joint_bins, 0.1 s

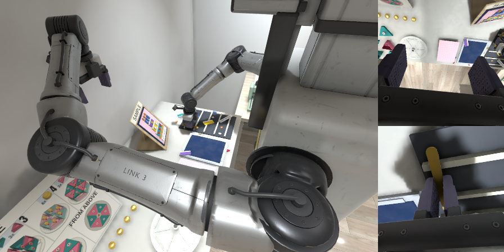R joints 70 57 -110 93 75 -55 40, 462 -374 23, 0 0 -100, 6 -100 0, 11. L joints 92 9 -63 66 80 -115 56, 606 35 465, 0 0 -100, 0 -100 0, 94. Torso joints 587. Base. Camera 111 383 763, 32 -67 -67, -92 -40 -4

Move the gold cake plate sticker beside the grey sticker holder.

128 128 128 128 128 128 128 70 128 128 128 128 128 128 128 255 128 128 128 128
